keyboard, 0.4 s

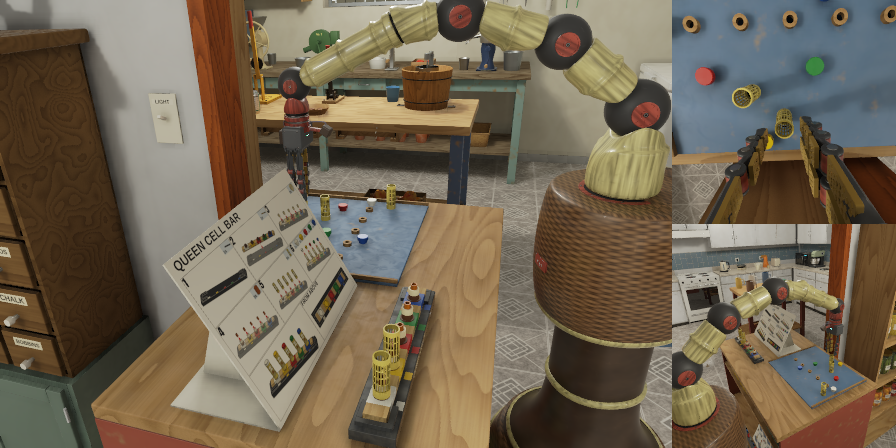R -110 482 1287, 0 100 0, -31 0 -95, 39. Base. Camera 595, -2 42 91, 100 4 0

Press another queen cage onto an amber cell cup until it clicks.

> f5 s1
